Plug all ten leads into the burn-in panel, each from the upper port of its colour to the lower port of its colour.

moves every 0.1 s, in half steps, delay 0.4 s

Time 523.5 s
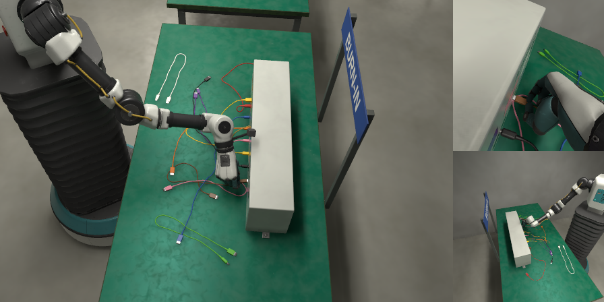C555 R517823443533594495487500401000t515539606i519553609m507545563r489543556l478542551e426760474

hold
hold
R509484501502492510500
R502480499503486518500
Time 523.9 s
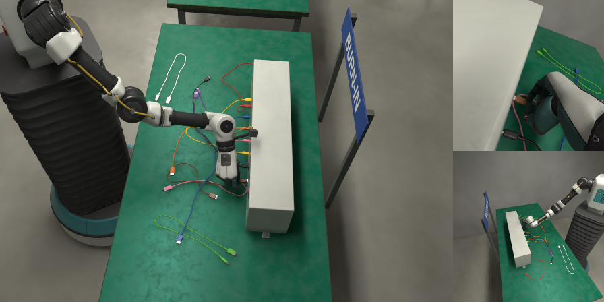C555 R518823443533594494483500401000t515540606i519553609m507545563r489543556l478542551e428759476

R504484499502492512500
R505492502499504498500
R506496504499506485500
R507498502499500479500
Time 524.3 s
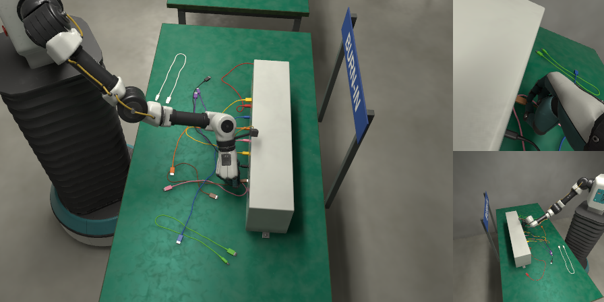C555 R517822443530595495486499401000t515540607i519553609m507545563r489543556l478542551e428758476

R508498499499492485500
R509494497499490496500
R512488498501496508500
R513486500502502512500
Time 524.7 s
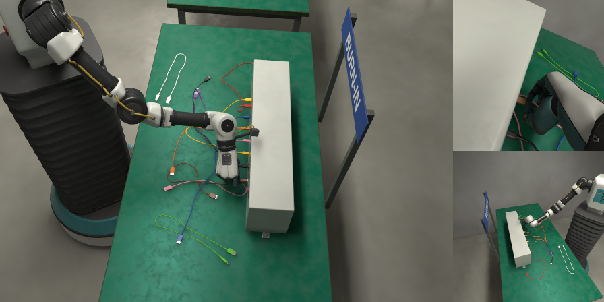C555 R517822443532595495486500401000t515540607i519553609m507545563r489543556l478542551e427759475

R511488502500506504500
R512492504499506496500
R512494504500504494500
hold
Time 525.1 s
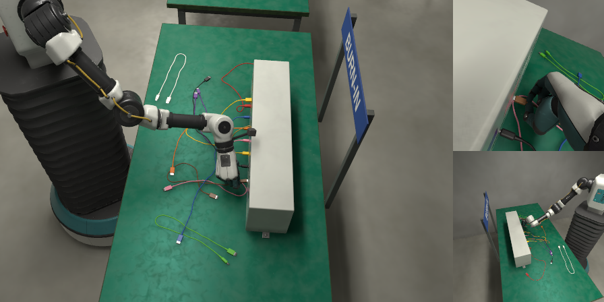C555 R517822443532595497490500401000t515540607i519553609m507545563r489543556l478542551e425760473

R511492502
R511492502499500498500
hold
R509490501499498503500
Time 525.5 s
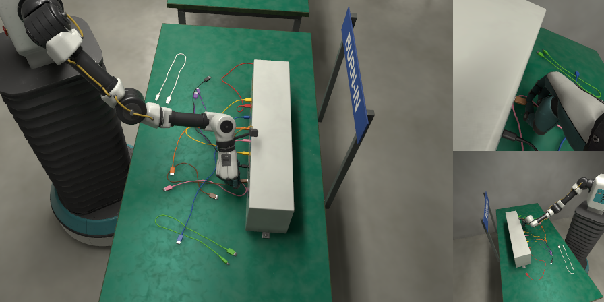C555 R517822443532595496486500401000t515540607i519553609m507545563r489543556l478542551e427759475

R504488500500494513500
R503488501502496512500
R506492504501506504500
R506496504498510490500
R508498504497504480500
